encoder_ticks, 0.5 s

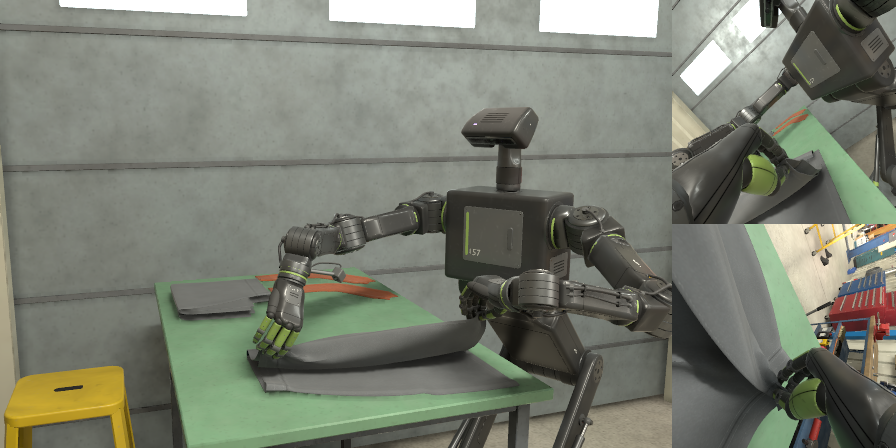R joints 84 13 -70 42 64 -67 -40, 712 -154 882, 23 -47 -85, 53 79 -29, 0, tips 20 43 123, 25 60 126, 3 57 125, -12 52 122, -27 54 109. L joints 61 46 -51 84 139 -95 -77, 404 150 939, -27 -49 -83, 41 72 -55, 0, tips 13 -48 120, 18 -59 125, 4 -58 125, -13 -53 122, -28 -55 109. Torso joints 323. Base. Camera 1532 765 1329, -73 -66 -16, -67 74 0
3002,2191,1248,2528,2770,1283,1592,0,20,43,123,25,60,126,3,57,125,-12,52,122,-27,54,109,2747,2567,1463,3008,3631,971,1171,0,13,-48,120,18,-59,125,4,-58,125,-13,-53,122,-28,-55,109,323,0,0,2048

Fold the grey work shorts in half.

3000,2145,1231,2454,2758,1291,1565,0,20,73,106,20,39,117,4,49,121,-12,52,122,-27,54,109,2696,2555,1438,2902,3637,930,1053,0,19,-71,107,19,-39,117,4,-50,121,-13,-54,122,-28,-55,109,323,0,0,2048
